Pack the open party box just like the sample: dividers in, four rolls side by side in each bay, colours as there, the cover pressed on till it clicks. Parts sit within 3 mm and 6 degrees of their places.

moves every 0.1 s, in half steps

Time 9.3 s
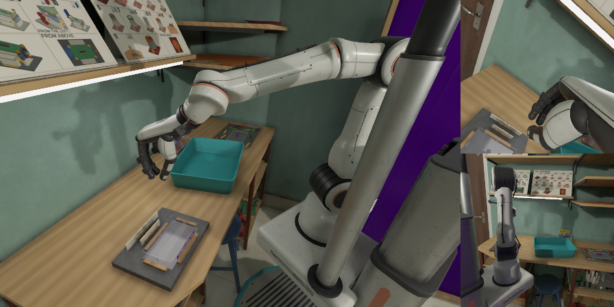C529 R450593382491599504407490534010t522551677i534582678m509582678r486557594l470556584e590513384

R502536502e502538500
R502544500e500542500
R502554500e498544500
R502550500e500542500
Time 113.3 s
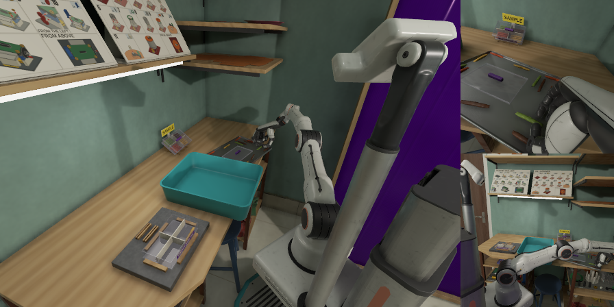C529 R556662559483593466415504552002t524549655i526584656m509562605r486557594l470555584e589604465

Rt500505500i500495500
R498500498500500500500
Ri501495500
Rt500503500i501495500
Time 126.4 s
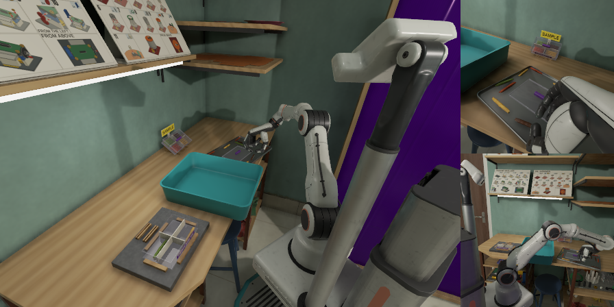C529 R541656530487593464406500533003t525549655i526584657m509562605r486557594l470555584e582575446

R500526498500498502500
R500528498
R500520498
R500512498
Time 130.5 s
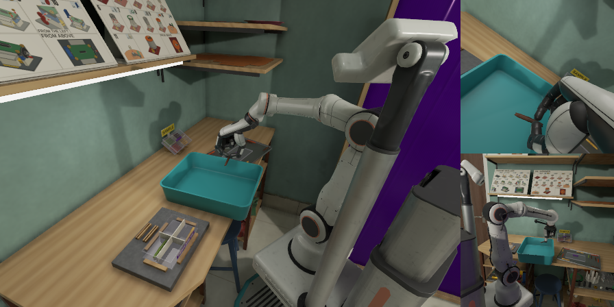C529 R502626462499600497406500534000t525553655i526577657m510564589r486561580l469559572e589550373

R441486395515500495500
R444488399515500497500
R448490404513500496500
R448492404513500496500
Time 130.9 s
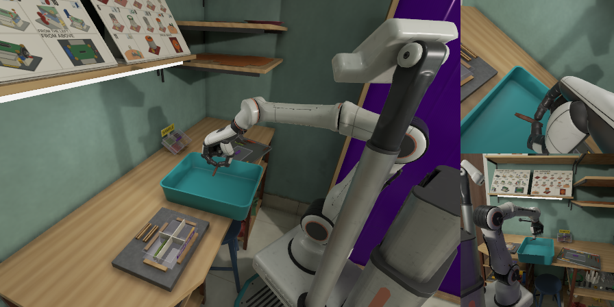C529 R489624441504600509406500535000t525553655i526577657m510564589r486561580l469559572e602553367

R449492408513500496500
R449494408511500498500
R449498408511500498500
R447504408511500496500
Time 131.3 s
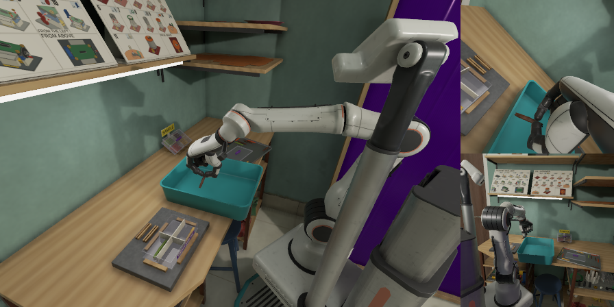C529 R478623421507598520406499535000t525553655i526577657m510564589r486561580l469559572e607553376

R444510401511500494500
R441518395513500494500
R441528397511500496500
R447536406509500498500
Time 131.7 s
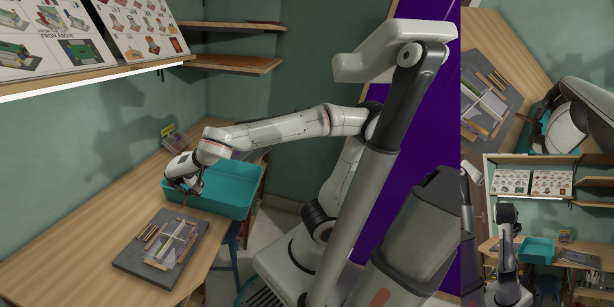C529 R465627399511595529407499536000t525553655i526577657m510564589r486561580l469559572e595550384

R456540422507500497500
R469544443
R480542466
R493534484498498502500
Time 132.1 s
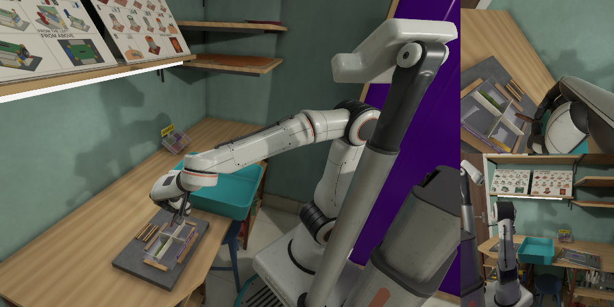C529 R458636387512594532407499536000t525553655i526577657m510564589r486561580l469559572e581549383

R499524494i500496498
Rt501505497
R502502502t501503498i500498499m500500501
Rm499499503r500499502l501499502
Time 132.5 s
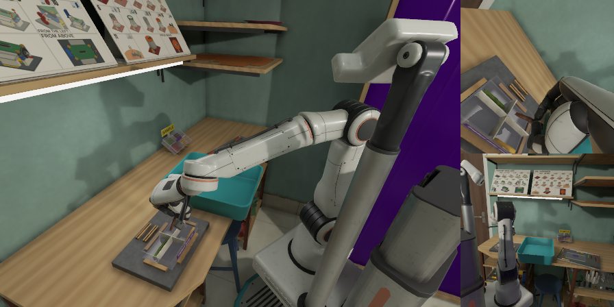C529 R458639387511594532407499535000t525553655i526578657m510564590r486561580l469559572e580549382

Rm499499504r500499503l501499503
Rm500499504r500499503l501499503
hold
R502498502
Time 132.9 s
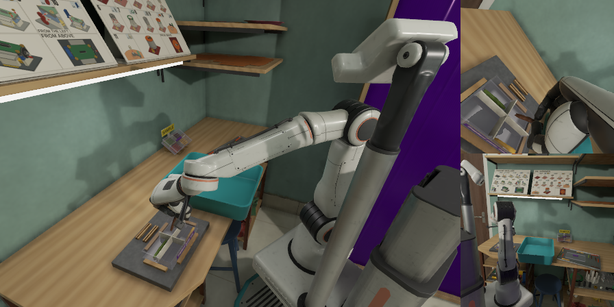C529 R458639387511594532407499535000t525553654i526578657m509562594r486559583l470558576e581549383

R503498505
hold
hold
hold
R501500496500502502500
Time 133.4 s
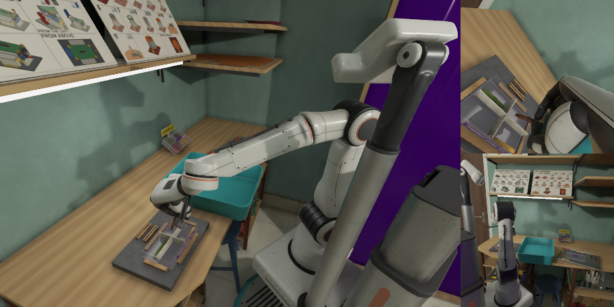C529 R458639387511594532407499536000t525553654i526578657m509562594r486559583l470558576e581549383

R501506494
R501518494500500502500
R501530496
R501534496
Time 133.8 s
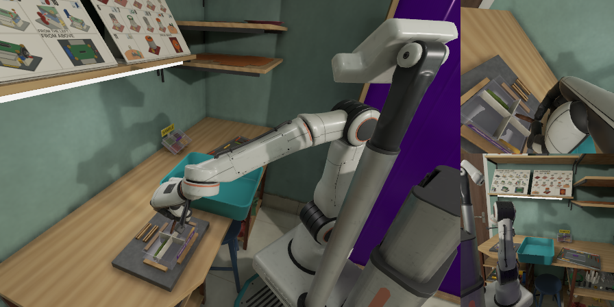C529 R458643386510594531407498536000t525553654i526578657m509562594r486559583l470558576e580549382

R500528498
R500518498
R502508500t500502499m500500501r500500501l500500501
R502502500t500501500i500499500r500500501
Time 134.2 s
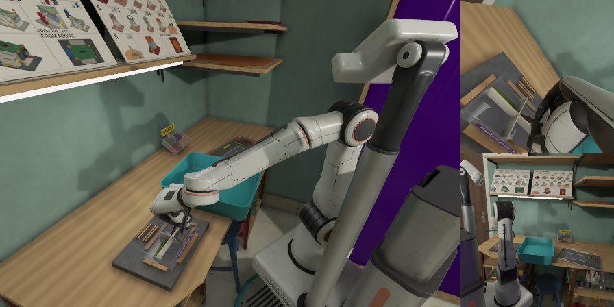C529 R458647385510594531407498536000t525553654i526578657m509562594r486559584l469558576e578549382

Rt500499500i500501500m500500499r500500499l500500499
Rt500498500i500502500m500500499r500500499l500500499
Rt500497500i500503500
Rt500496500i499506500m500499504r500498504l500500502
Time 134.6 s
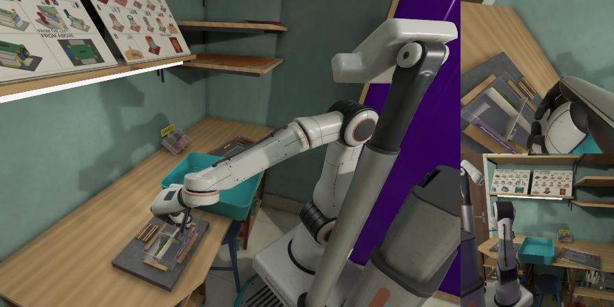C529 R458648385510594531407498536000t525551654i526580657m509562594r486559583l469558575e578549382

Rt499498500m500500507r500498507
Rm499500507l502497505
Ri500500499m499500507r500500506l501497505
Rm500500503r500500503l501498504
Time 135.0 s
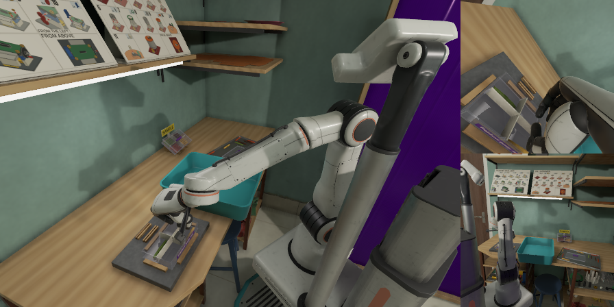C529 R458648385510594531407498536002t524549654i525585657m509561602r486557591l470555581e578549382

Rm500500503r500500502l500500503
Rm500501502
Rr500500501l500501502
R502496502
R504484503
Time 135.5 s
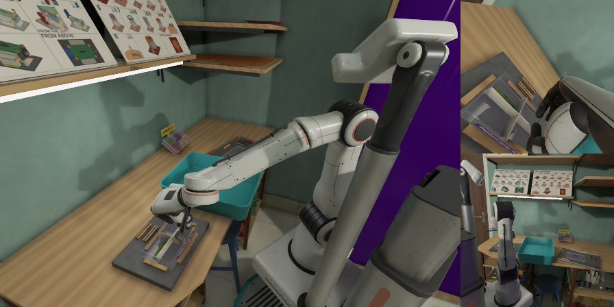C529 R458647385510594531407498536002t524549654i525585656m509562605r486557594l469556584e578549382

R505470505
R511458516498502502500
R518448530
R532442553494502501500
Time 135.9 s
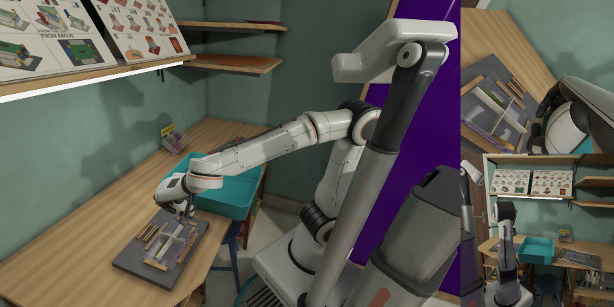C529 R461637390510595530407498537002t524549654i525585656m509562605r486557594l469556584e584549383

R544444574492504500500
R555454594489506502500
R561466604487508502500
R564476610487510504500
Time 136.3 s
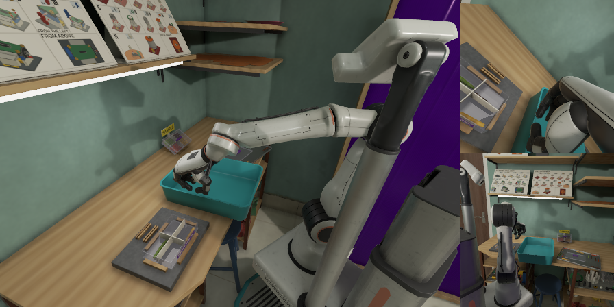C529 R473629411509598520409500541002t524549654i525585656m509562605r486557594l469556584e600551383

R564486609487510504500
R562494608487512504500
R560500608487512504500
R558504607489512504500
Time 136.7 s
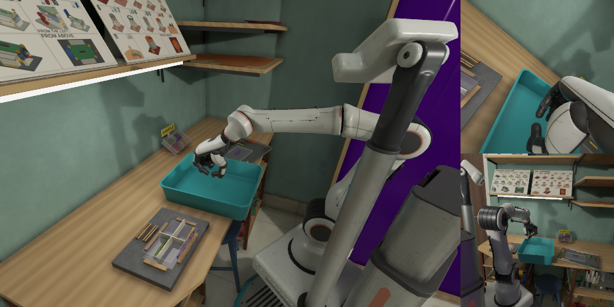C529 R486628433507599508412502548002t524549654i525585656m509562605r486557594l469556584e606553373

R560510608489512504500
R560512608489512506500
R560514610487514506500
R563514614487514506500
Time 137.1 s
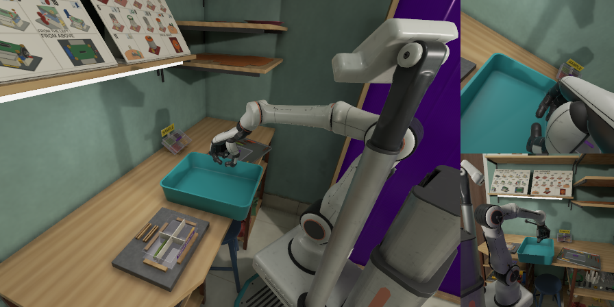C529 R499630457502600496417504556002t524549654i525585656m509562605r486557594l469556584e598552368

R563514616487514506500
R565514617487514506500
R565516615489514506500
R567516615489514506500
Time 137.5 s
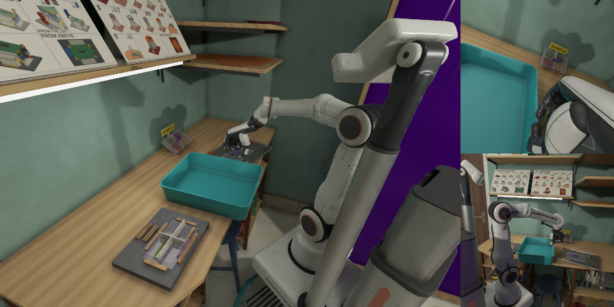C529 R513634482495599485423506563002t524549654i525585656m509562605r486557594l469556584e585549378

R567516615488512508500
R565518613488512508500
R566520611489510506500
R568520609489508506500
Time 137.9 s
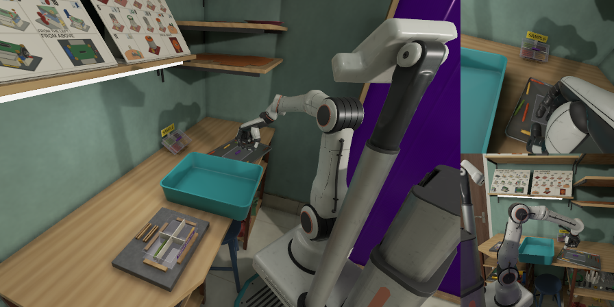C529 R528637506487596475427508568002t524549654i525585656m509562605r486557594l469556584e579551400

R568520609490506508500
R570524608490504508500
R572526608491502506500
R571528604493500505500
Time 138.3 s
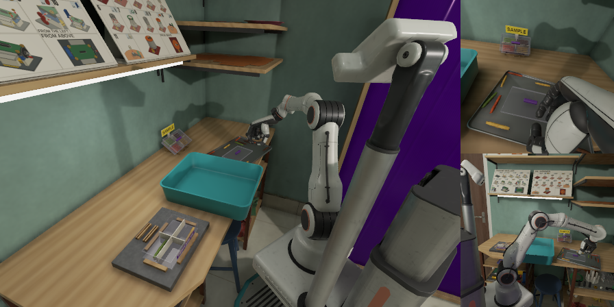C529 R543642530481593468428510569002t524549654i525585656m509562605r486557594l469556584e582560426

R572528598497496504500
R566528589500492502500
R560526577500490500500
R554526568500490500500
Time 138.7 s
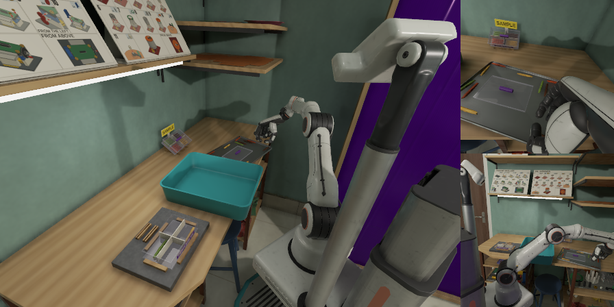C529 R558649549482592464424510564002t524549654i525585656m509562605r486557594l469556584e588578449

R546526554502490500500
R538526544502492498500
R523524529502494498500
R511522514
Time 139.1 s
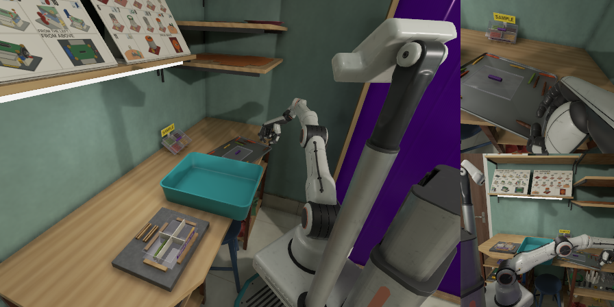C529 R566655557484592464420509559002t524549654i525585656m509562605r486557594l469556584e592597461

R505512505500498500500
hold
hold
hold
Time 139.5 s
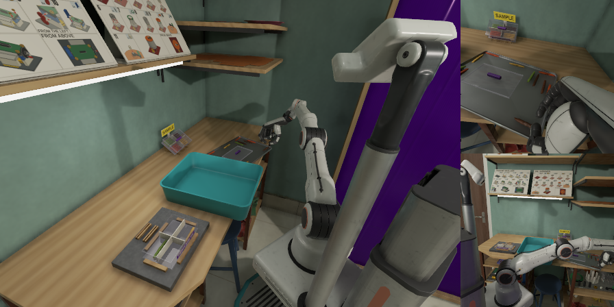C529 R566656558484592464420509559002t524549654i525585656m509562605r486557594l469556584e592600463

hold
hold
R497496495
hold
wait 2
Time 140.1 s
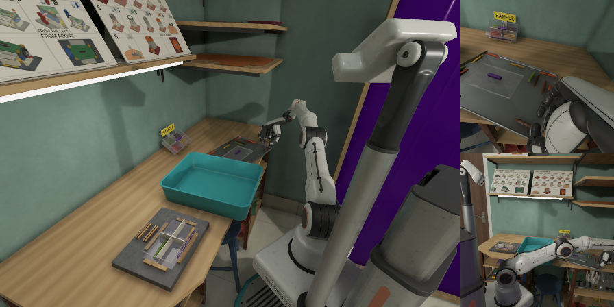C529 R566656558484592464420509559002t524549654i525585656m509562605r486557594l469556584e592599462

R499512496
R499526494502502500500
R501528496
R500520498
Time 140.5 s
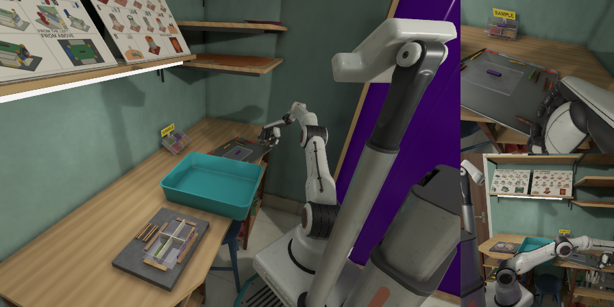C529 R566660557484592465420509560002t524549654i525585656m509562605r486557594l469556584e592597461

R500514498
R498506498
hold
hold
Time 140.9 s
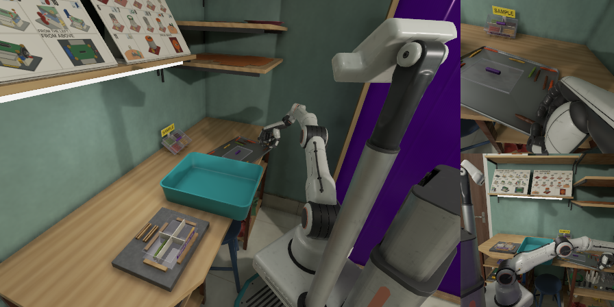C529 R566662557484592465420509560002t525550654i525585656m509562605r486557594l469556584e592597461

Rt499502501i500497500
Rt500504501i501495500
R501502496
Rt500503500i501495500
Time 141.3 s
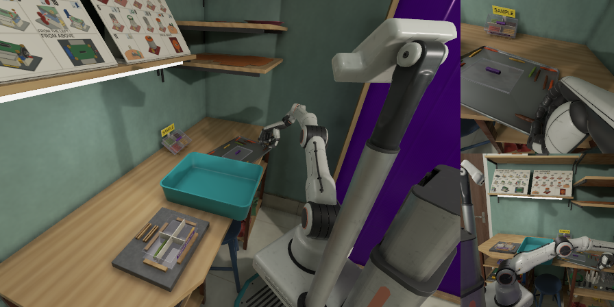C529 R566662557484592465420509560000t525554654i526580657m509562605r486557594l469556584e592597461

Rt499503500i500495500
Ri500495500
Rt499500499i500498498
Rt500502498i501496497m500500497r500500497l501500497
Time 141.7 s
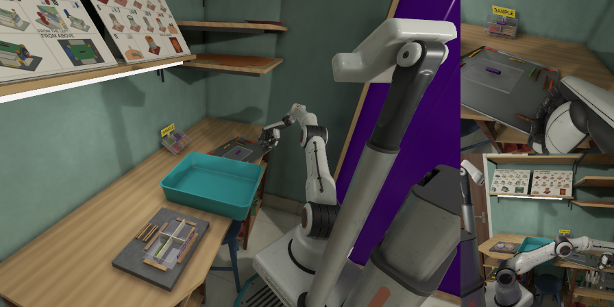C529 R566662557484592465420509560000t525554654i526578657m509562605r486557594l470556584e592597461

Rt500505497i501495496m500500495r500500496l501501496
Rr500500496
Ri501494497m500500495r500500496l501501496
Rm500500496r500500496
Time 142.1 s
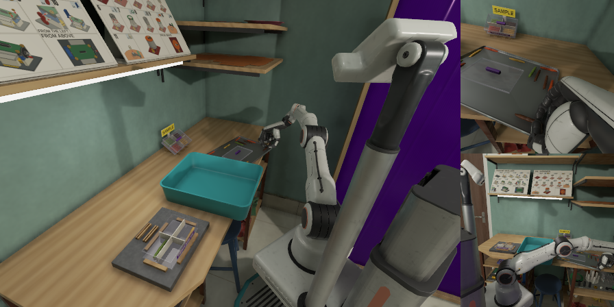C529 R566662557484592465420509560000t525554654i526578657m509562598r486557588l470557579e592597461

Rm500500496r499500496l500501497
R500500498m500500496r499501496l500501497
R498492498m500500496r500501496l500501497
R499480496m500500496r500501496l500501497
